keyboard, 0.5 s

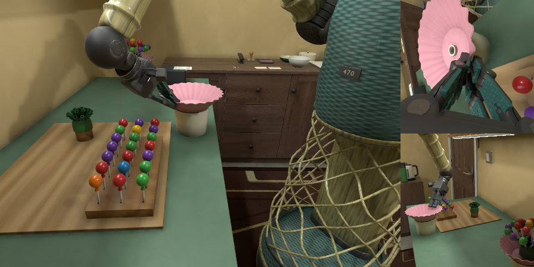R -84 253 684, 49 69 52, -49 72 -49, 6. Camera 380, 1 46 89, 100 -2 0

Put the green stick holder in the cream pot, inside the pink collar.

> a2 r3 s2 z20
